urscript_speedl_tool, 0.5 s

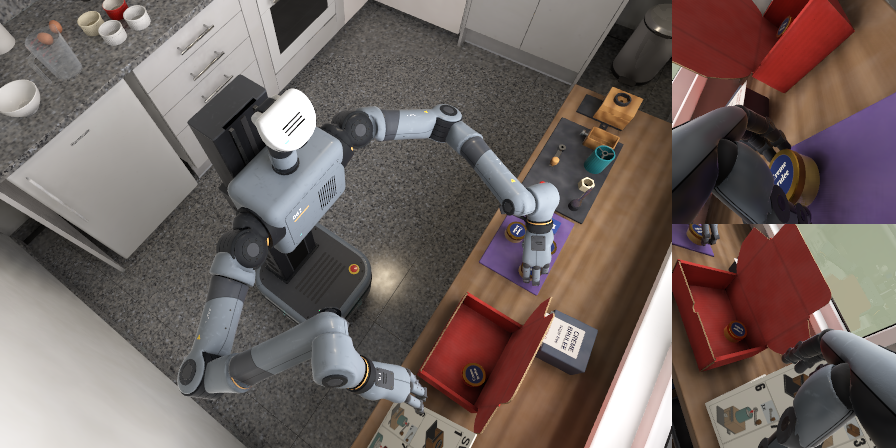R 53 925 54, -1 98 -21, 100 -1 -9, 96, tips 17 -13 122, 29 106 123, 6 107 125, -18 107 121. L 481 1135 386, 29 95 -12, 21 6 98, 60, tips 17 -8 124, 27 -85 125, 6 -85 125, -13 -40 66. Base. Camera 1175, -6 90 43, 100 6 0

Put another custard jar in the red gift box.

speedl(in_tool([0.000, 0.000, 0.000, 0.00, 0.00, 0.00]), a=5) # right
rq_move(0) # right
set_thumb([0.000, 0.000, 0.000]) # right
set_index([0.000, 0.000, 0.000]) # right
set_middle([0.000, 0.000, 0.000]) # right
set_ring([0.000, 0.000, 0.000]) # right
speedl(in_tool([0.002, 0.001, 0.009, 0.00, 0.00, 0.00]), a=5) # left
rq_move(162) # left
set_thumb([0.002, -0.033, -0.004]) # left
set_index([-0.002, 0.014, 0.000]) # left
set_middle([0.000, 0.013, -0.003]) # left
set_ring([0.000, 0.000, -0.005]) # left
set_base([0.000, 0.000, 0.000])
